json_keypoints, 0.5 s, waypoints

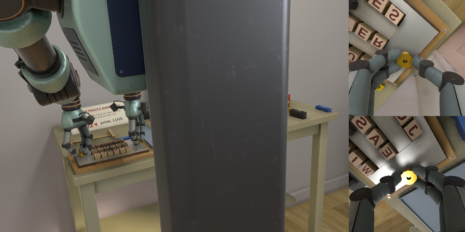R 620 -103 44, 0 0 -100, 82 -57 0, 15, tips 0 -16 146, 12 16 146, -12 17 147. L 622 97 44, 0 0 -100, -56 83 0, 15, tips 0 16 146, 12 -17 147, -12 -16 146. Base. Camera -489 233 479, 87 -38 -30, -42 -91 -7
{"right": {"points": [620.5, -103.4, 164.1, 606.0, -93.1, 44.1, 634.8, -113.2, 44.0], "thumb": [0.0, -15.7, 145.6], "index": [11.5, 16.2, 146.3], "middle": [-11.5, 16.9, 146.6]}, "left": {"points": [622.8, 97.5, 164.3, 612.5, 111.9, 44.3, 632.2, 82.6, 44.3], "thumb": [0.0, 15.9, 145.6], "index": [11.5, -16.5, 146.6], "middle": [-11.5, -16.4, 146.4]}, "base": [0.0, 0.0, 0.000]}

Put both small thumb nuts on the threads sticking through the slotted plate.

{"right": {"points": [623.9, -103.0, 162.6, 626.0, -92.7, 42.7, 621.8, -112.7, 42.6], "thumb": [0.0, -4.5, 141.4], "index": [11.5, 8.3, 144.5], "middle": [-11.5, 6.4, 142.9]}, "left": {"points": [625.3, 97.2, 163.6, 630.9, 106.4, 43.7, 619.8, 89.5, 43.6], "thumb": [0.0, 4.9, 141.4], "index": [11.5, -4.3, 142.4], "middle": [-11.5, -8.6, 143.6]}, "base": [0.4, -0.3, 0.000]}
